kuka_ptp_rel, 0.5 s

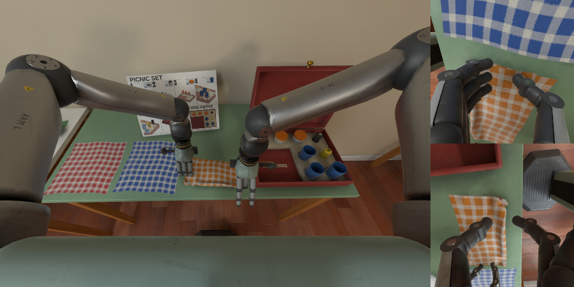R joints 105 24 -121 128 -61 -2 9, 370 -106 89, -2 0 -100, -100 1 2, 30, tips 0 -25 145, 23 102 129, 0 23 146, -23 102 129. L joints 97 21 -125 99 -60 14 -14, 443 125 26, -23 1 -97, 97 1 -23, 30, tips 0 25 145, 23 -22 146, 0 -23 147, -23 -23 147. Torso joints 770. Base. Head 0 54. Camera 128 0 666, 58 0 -81, 0 -100 0

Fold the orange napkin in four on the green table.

R: PTP_REL {A1 0.44, A2 0.34, A3 0.24, A4 -0.21, A5 -0.09, A6 0.70, A7 -0.46}
R: GRIP(29.9)
L: PTP_REL {A1 -0.16, A2 -0.22, A3 -0.05, A4 -0.49, A5 0.05, A6 0.11, A7 -0.20}
L: GRIP(30.4)
SET_torso({t1 1.3})
